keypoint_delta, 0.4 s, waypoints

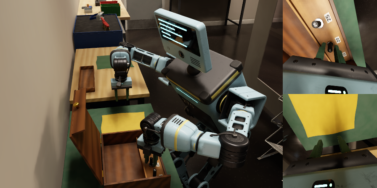R -111 753 1226, 0 100 1, -99 0 -17, 49. L 40 814 798, 0 100 1, 87 0 -50, 28. Base. Camera 871, 0 51 86, 100 0 0

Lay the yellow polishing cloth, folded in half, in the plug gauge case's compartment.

R500500500 L497435504516500486484500513 B500500500
